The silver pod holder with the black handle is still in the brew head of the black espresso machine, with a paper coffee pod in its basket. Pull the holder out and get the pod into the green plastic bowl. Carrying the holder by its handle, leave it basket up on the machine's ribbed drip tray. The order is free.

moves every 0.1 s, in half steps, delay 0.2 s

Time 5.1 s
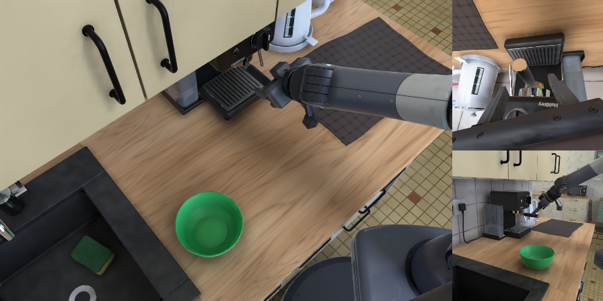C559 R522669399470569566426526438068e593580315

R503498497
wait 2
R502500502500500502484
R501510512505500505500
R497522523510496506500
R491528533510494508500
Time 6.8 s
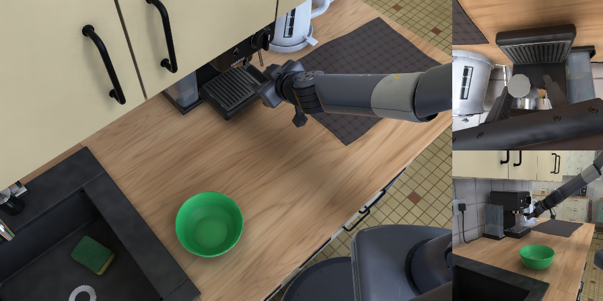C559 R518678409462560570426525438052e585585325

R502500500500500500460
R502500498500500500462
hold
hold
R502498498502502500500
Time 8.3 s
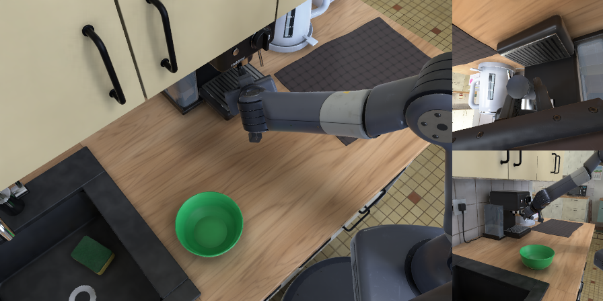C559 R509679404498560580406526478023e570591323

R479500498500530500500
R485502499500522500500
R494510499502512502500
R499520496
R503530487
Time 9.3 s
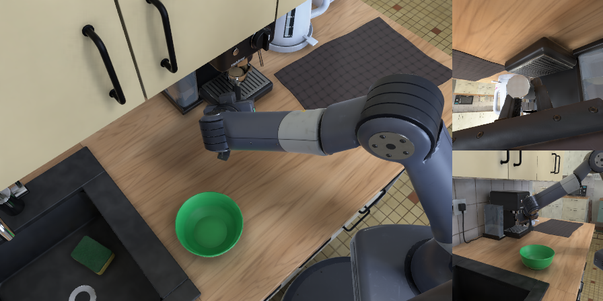C559 R505686394516561578403526500023e557601322

R529496410500464500500
R524498421500464500500
R520498430500464498500
R515498437500464498500
R514498442500462500500
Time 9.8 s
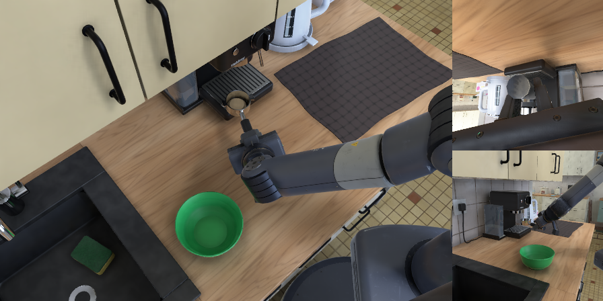C559 R512685369491561579408526470023e570588309

R511498446500462500500
R509498449500462500500
R506498452500464500500
R504498452500464500500
R504498452500464502500
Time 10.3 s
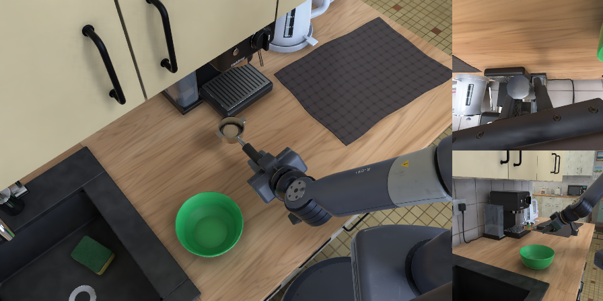C559 R514686354464562570425526439023e583581303

R502498453500462502500
R500498451500462500500
R494498446500464500500
R490498437500464502500
R485498421500464502500
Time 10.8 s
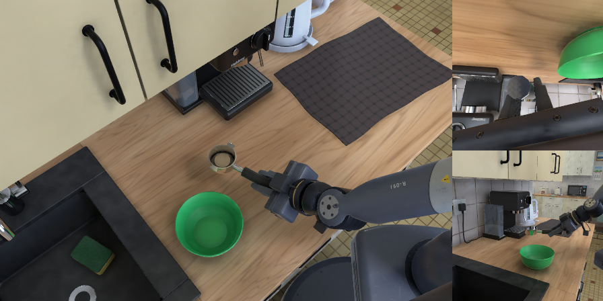C559 R514686340442562553452526416023e593578300

R480498410500468500500
R480498416500480500500
R483496432500490502500
R492496463
R498496490
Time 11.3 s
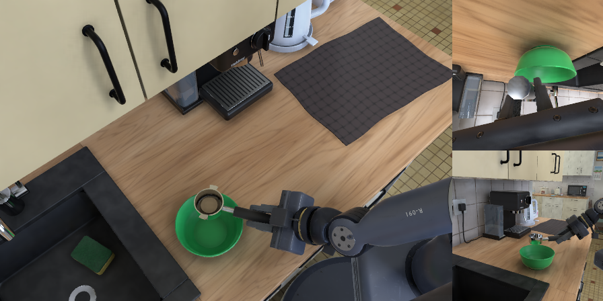C559 R510686319431563536475526407023e595577297

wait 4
R502496502
hold
hold
R502496502502500502500
R504494509516494497500
R506494517533488493500
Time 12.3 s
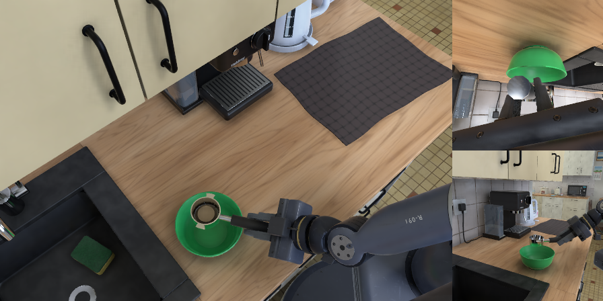C559 R509686316430563535476526406023e595577296

R507492525549482489500
R507488531560480485500
R507484533564478484500
R507484531566478484500
R504484528566480484500
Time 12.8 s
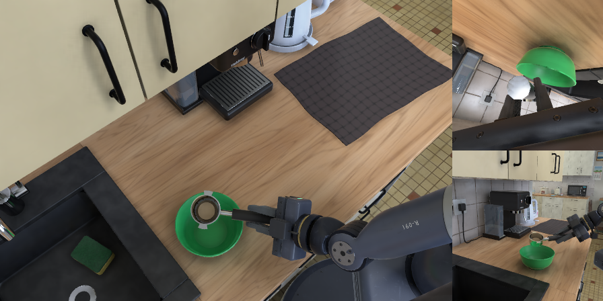C559 R510684322430555547491558419023e592578295

R501484522568480483500
R500486518568480481500
R497488513566482482500
R495488507565482480500
R495488503567482479500
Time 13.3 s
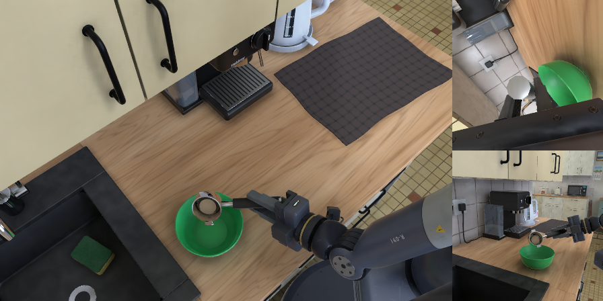C559 R510681329427533560518594470023e581582295

R493488497565484480500
R492488493567484477500
R491488488564486476500
R488488484564486474500
R486486481562486474500
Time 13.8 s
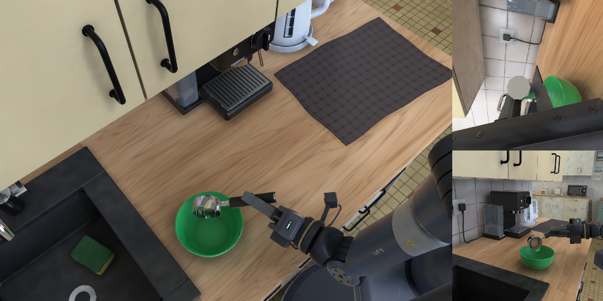C559 R507678329421510560537586534023e568588294

R487486478560486475500
R489488480548490477500
R490488484535494484500
R496492491519496492500
hold
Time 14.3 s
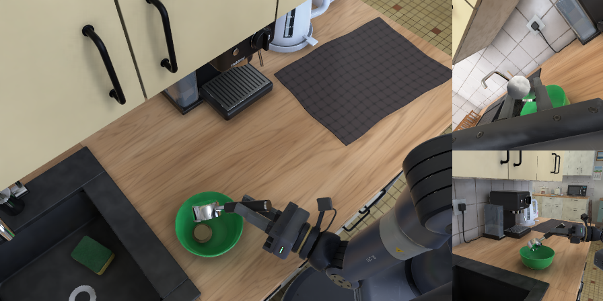C559 R503675323415499552547540578023e563591293

R502498502
R502498502500500502500
hold
R502498502498502502500
R508494510486508513500
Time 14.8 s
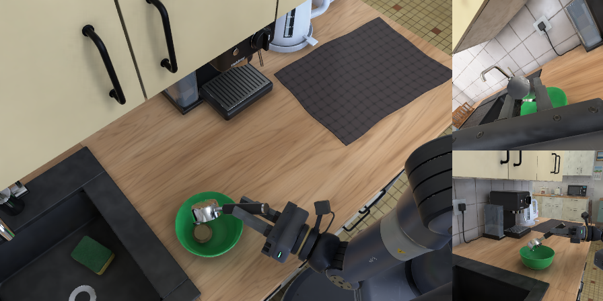C559 R503674323414499551547535581023e563591293

R513490524473514524500
R520490535460522533500
R523490540452528541500
R523492542450530544500
R524496544448530544500
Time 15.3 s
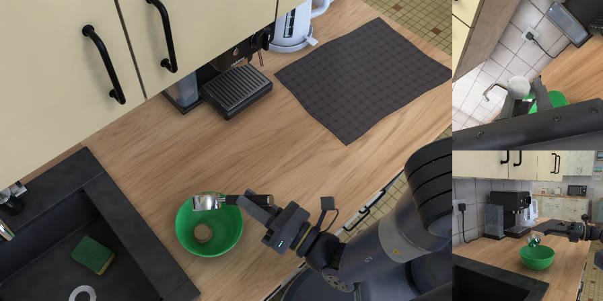C559 R506673328422496563547562563023e563591293

R524504544446530544500
R522510544446530544500
R520516543448530544500
R520522545448530544500
R518526543448528544500
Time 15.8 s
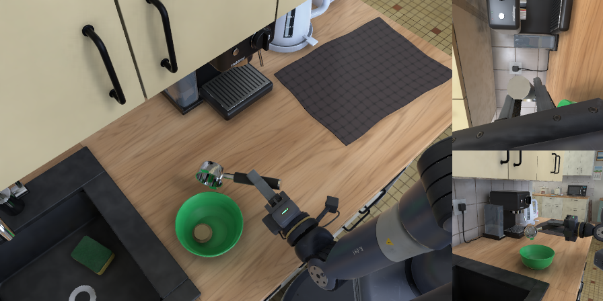C559 R511674340444506582525596510023e566589293

R516524544448528544500
R514524546446530544500
R513520548448530544500
R511518553449530546500
R510514557449528546500
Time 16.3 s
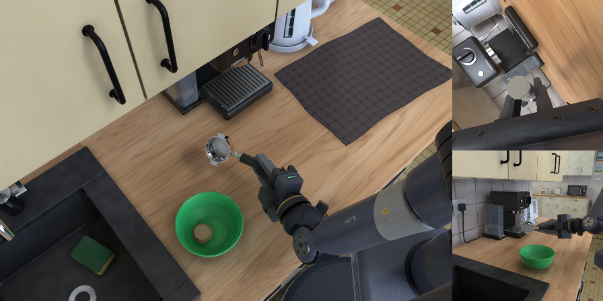C559 R515682353462531587481590460023e571586298

R511512567448528544500
R509508580450530544500
R509508596454528541500
R507508609461522535500
R509510615476514522500
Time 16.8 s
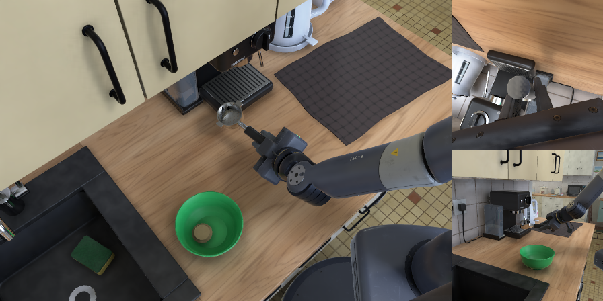C559 R517686372467558575437546437023e581583308

R507512617492506510500
R504520614
R502528602
R497536570502500500500
R492540541
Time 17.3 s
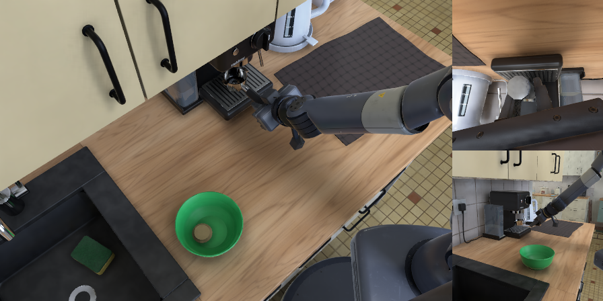C559 R518691403465565567426525437023e580587325

R492532518
R493522508
R496510501
hold
hold
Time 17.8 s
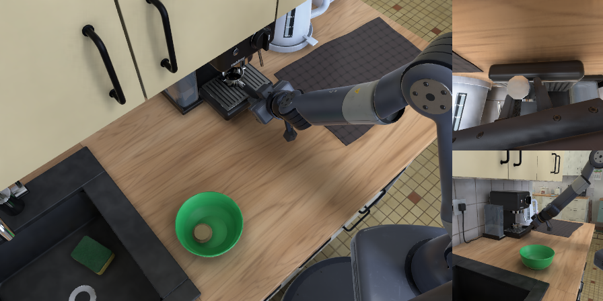C559 R516700412465564568426526438023e574595335

hold
R503502497500500500515
hold
hold
R502498500
R502498500
